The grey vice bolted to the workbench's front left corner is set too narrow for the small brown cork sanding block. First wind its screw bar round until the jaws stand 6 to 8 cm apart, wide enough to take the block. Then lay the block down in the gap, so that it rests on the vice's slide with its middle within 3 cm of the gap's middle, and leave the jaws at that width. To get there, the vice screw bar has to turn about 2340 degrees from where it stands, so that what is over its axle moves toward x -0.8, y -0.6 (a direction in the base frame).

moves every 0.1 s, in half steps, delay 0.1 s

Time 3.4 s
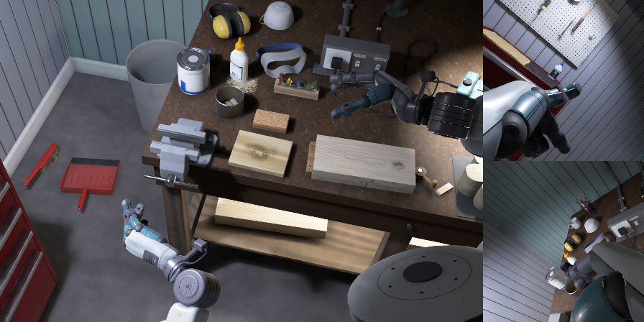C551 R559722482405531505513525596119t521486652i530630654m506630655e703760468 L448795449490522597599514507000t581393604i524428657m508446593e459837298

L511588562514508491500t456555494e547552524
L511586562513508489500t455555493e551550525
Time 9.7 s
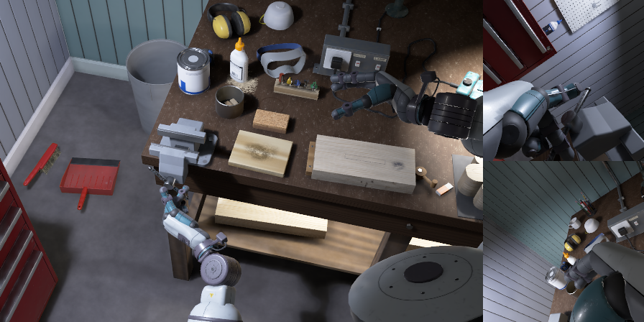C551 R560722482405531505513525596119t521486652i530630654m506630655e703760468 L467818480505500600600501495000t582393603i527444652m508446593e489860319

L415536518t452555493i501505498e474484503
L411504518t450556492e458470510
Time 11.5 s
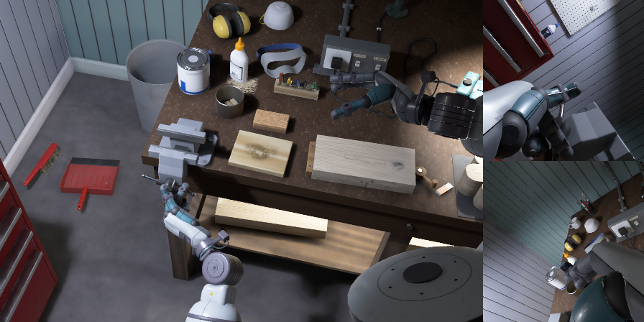C551 R560722482405531505513525596119t521486652i530630654m506630655e703760468 L468815478505500600600501495000t582393603i526443653m508446593e486858318

L439568517t454554494i499505498e520512495
L421546518t454554494i499502499e514508505
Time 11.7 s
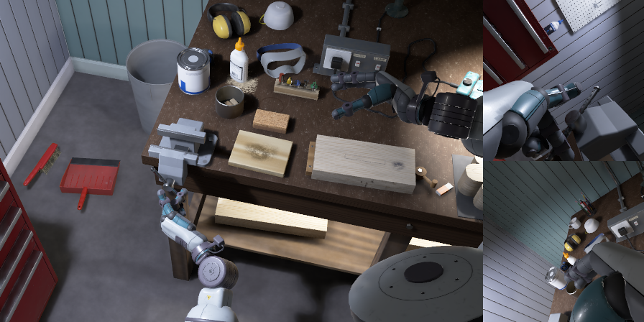C551 R560722482405531505513525596119t521486652i530630654m506630655e703760468 L463821480505500600600501495000t583393603i527447651m508446593e487859317

L413524518t451556492e493494512
L413490518t451556492i499500500e461472514
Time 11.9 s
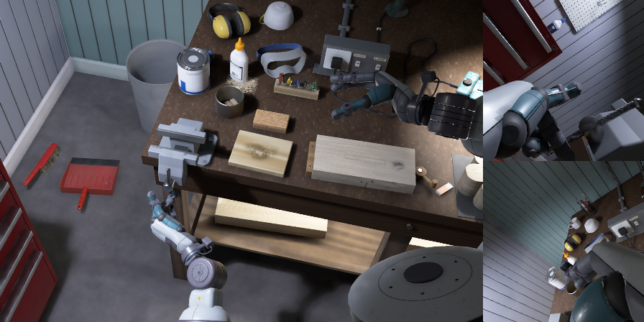C551 R559722482405531505513524596119t521486652i530630654m506630655e703760468 L457823481505500600600501495000t583393603i527448651m508446593e488859317

L423458514t452555494e443460515
L446432507t452555493i499500500e441456515
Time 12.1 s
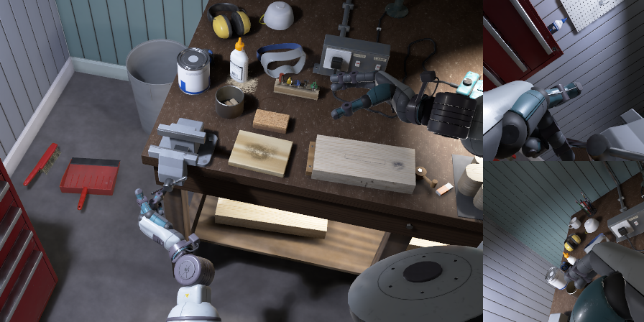C551 R559722482405531505513525596119t521486652i530630654m506630655e703760468 L449821482505500600600500495000t583393603i527446652m508446593e485857319

L474420501t452555494i499498501e447458513
L500416496t451556492i499497501e459464512
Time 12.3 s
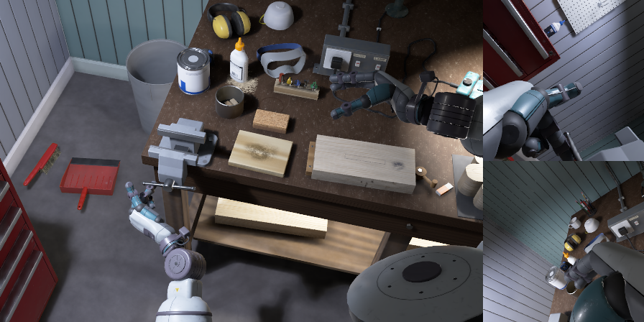C551 R559722482405531505513525596119t521486652i530630654m506630655e703760468 L445814483505500600600500495000t583393603i527445652m508446593e479853320

L522420491t450556492i499496501e473474511
L547434488t452555493e489488511
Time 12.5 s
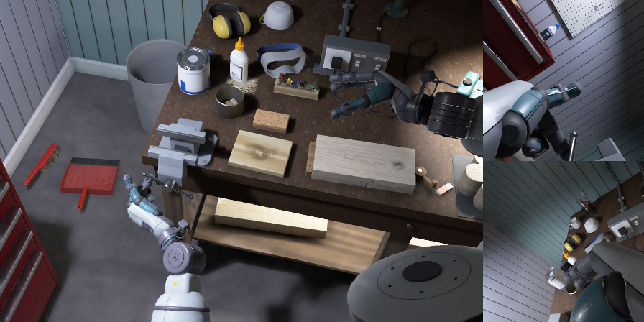C551 R559722482405531505513525596119t521486652i530630654m506630655e703760468 L446806482505500600600500495000t583393603i526441653m508446593e475850321

L565450485t452555493i499500500e504502508
L577476482t452555493i499500500e520516503
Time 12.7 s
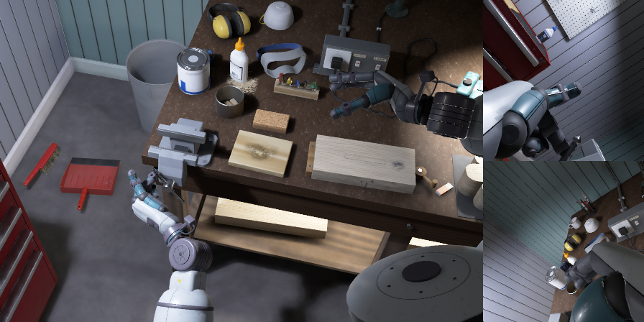C551 R559722482405531505513525596119t521486652i530630654m506630655e703760468 L453799480504500600600500496000t583393603i525437655m508446593e474849323

L581502482t452555493i500503499e534528496
L575532482t450557492i500505498e543536488
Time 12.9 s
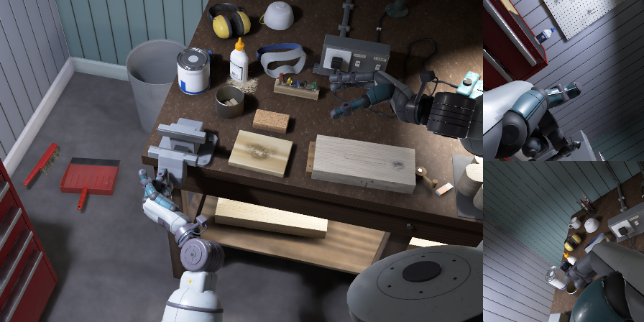C551 R559722482405531505513525596119t521486652i530630654m506630655e703760468 L460798479504500600600500496000t582393603i524431656m508446593e477851323

L565556487t450557492i501511497e549540480
L544578492t452555493i502512496e549538472
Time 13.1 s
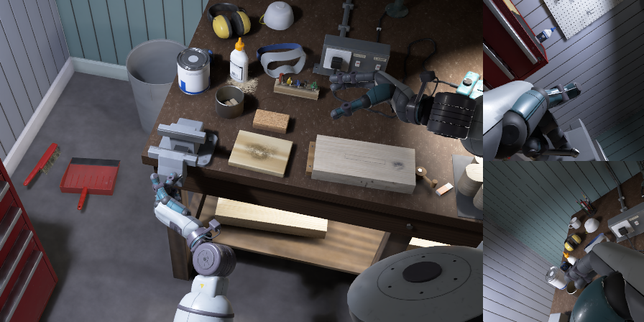C551 R559722482405531505513525596119t521486652i530630654m506630655e703760468 L466800477504500600600500496000t582393603i524432656m508446593e479853322

L520592497t452555493i502513496e542534468
L492596506t452555492i502512496e533526472
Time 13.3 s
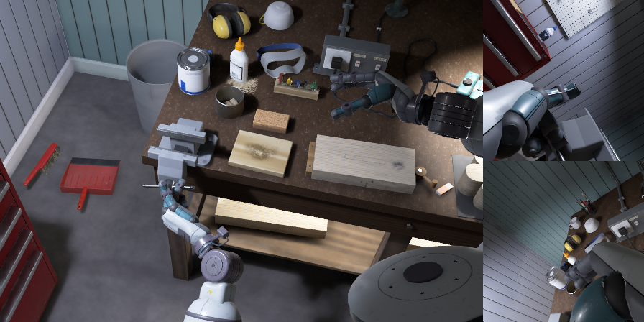C551 R559722482405531505513524596119t521486652i530630654m506630655e703760468 L469809476504499600600501496000t582393603i525437655m508446593e486858318

L477588511t450557492i502509497e521518479
L478558507t450557492i501506498e511510487
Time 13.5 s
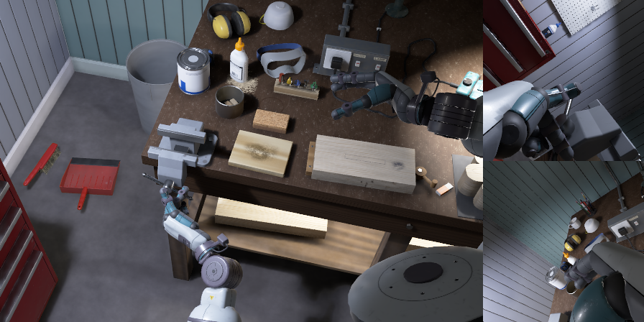C551 R560722482405531505513525596119t521486652i530630654m506630655e703760468 L468815477505500600600501495000t582393603i526443653m508446593e487859317

L490528502t451555493i500502499e506504494
Lt451555493i500501500e502500498
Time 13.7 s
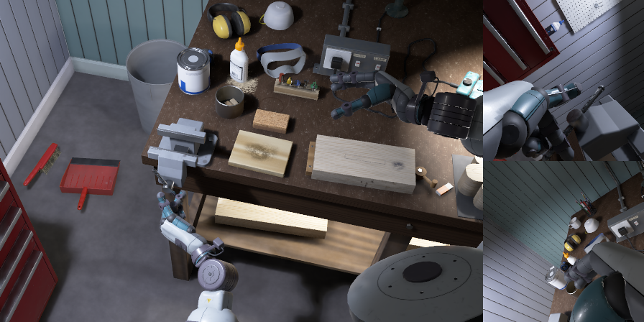C551 R559722482405531505513525596119t521486652i530630654m506630655e703760468 L466820478505500600600500495000t582393603i526441654m508446593e488860316

Lt451555493i500498501
L494508502t449556492i499494502
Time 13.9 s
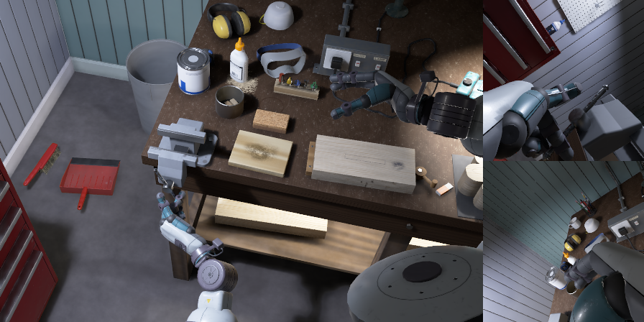C551 R559722482405531505513525596119t521486652i530630654m506630655e703760468 L466820478505500600600500495000t582393603i526441654m508446593e488860316

L466522508t451555493
L437532515t453554491e484490501
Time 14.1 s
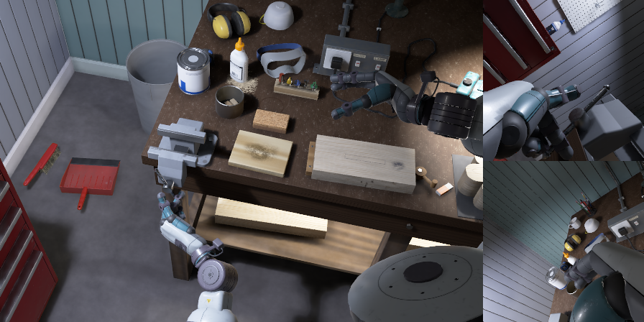C551 R559722482405531505513525596119t521486652i530630654m506630655e703760468 L466820478505500600600500495000t578395608i526439654m508446593e488860316

L415524518t456553485i499496501e468480506
L409502521t460550486e456470510
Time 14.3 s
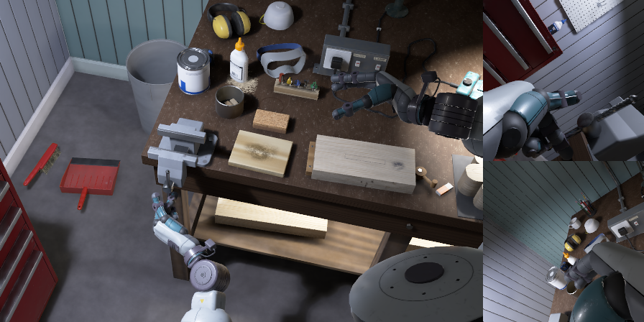C551 R560722482405531505513524596119t521486652i530630654m506630655e703760468 L459823479505500600600501495000t575396611i526439654m508446593e488859316

L419468516t459552484i498498501e445460515
L436438509t460552487i499501500e441454515
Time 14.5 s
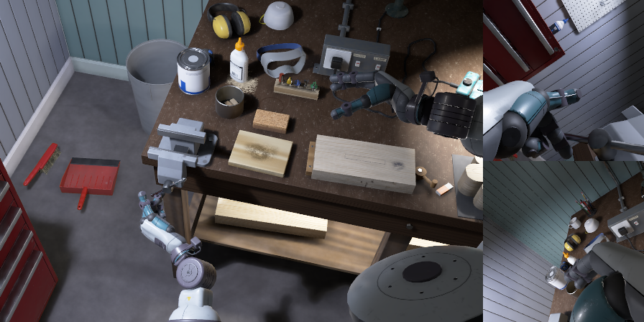C551 R559722482405531505513525596119t521486652i530630654m506630655e703760468 L450823481505500600600500495000t579394607i525437654m508446593e484857317

L464418504t456554491e443456513
L488412497t452556492i499499499e453460512
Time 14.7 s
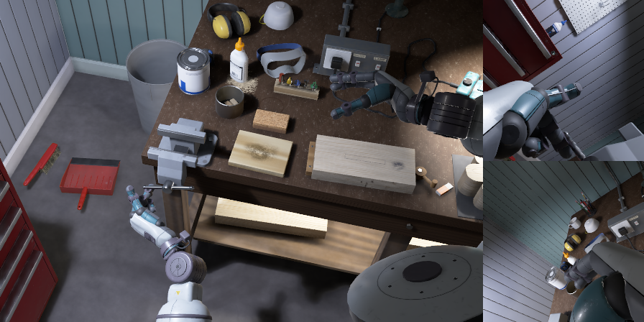C551 R559722482405531505513525596119t521486652i530630654m506630655e703760468 L445816482505500600600500495000t582393603i525438654m508446593e478853318

L516416493t452556492i499499500e466470510
L537424488t454555493i499500500e481480511
